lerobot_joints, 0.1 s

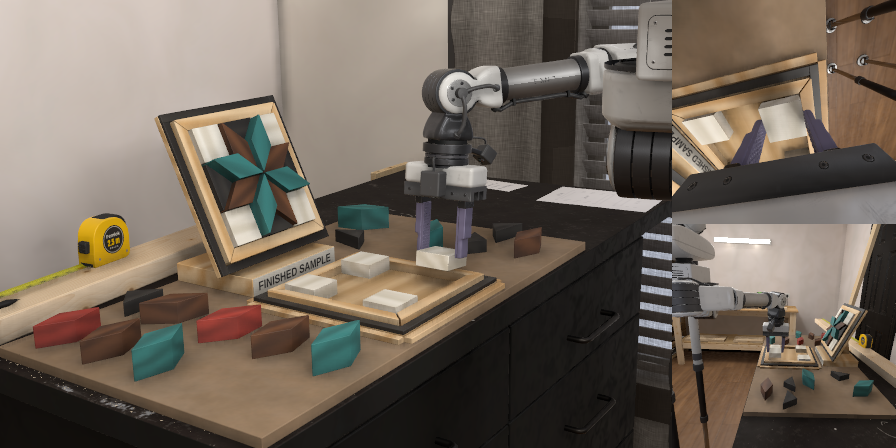R joints 82 100 -85 136 -75 81 -37, 563 -51 82, 0 12 -99, -100 1 0, 53. Torso joints 687. Base. Camera -95 1076 460, 58 -77 -25, -80 -59 -4
{"j1.pos": 82.4, "j2.pos": 100.3, "j3.pos": -84.9, "j4.pos": 135.7, "j5.pos": -74.9, "j6.pos": 80.8, "j7.pos": -36.7, "grip.pos": 48, "t1.pos": 687.3, "forward.pos": 0.0, "left.pos": 0.0, "turn_left.pos": 0.0}

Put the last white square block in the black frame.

{"j1.pos": 78.3, "j2.pos": 103.2, "j3.pos": -86.5, "j4.pos": 136.7, "j5.pos": -77.5, "j6.pos": 81.5, "j7.pos": -31.7, "grip.pos": 40, "t1.pos": 687.3, "forward.pos": 0.0, "left.pos": 0.0, "turn_left.pos": 0.0}
